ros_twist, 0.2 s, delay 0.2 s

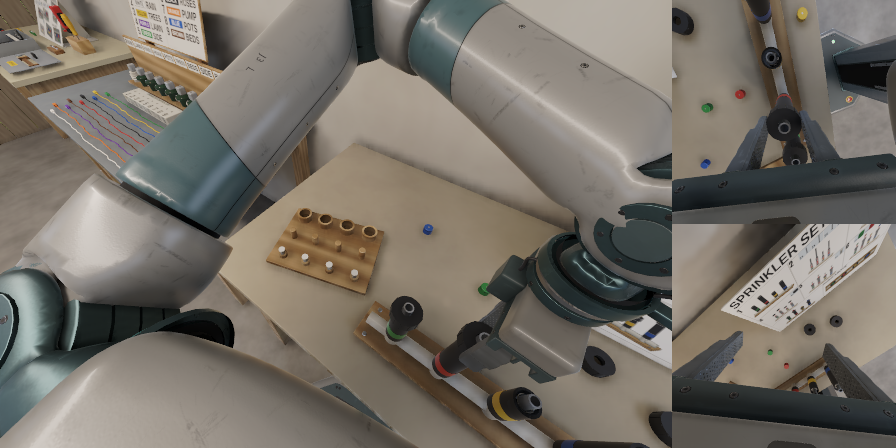R 603 -349 418, 0 0 -100, -83 -55 0, 128. L 298 -95 203, 0 0 -100, -97 25 0, 50. Base. Camera 123 34 568, 56 31 -77, 48 -88 0

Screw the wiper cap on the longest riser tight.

right_twist: {linear: {x: 0.000, y: 0.000, z: 0.000}, angular: {x: 0.00, y: 0.00, z: 0.00}}
right_gripper: {position: 0.128}
left_twist: {linear: {x: -0.002, y: 0.000, z: -0.001}, angular: {x: 0.00, y: 0.00, z: -2.01}}
left_gripper: {position: 0.044}
cmd_vel: {linear: {x: 0.000, y: 0.000}, angular: {z: 0.00}}
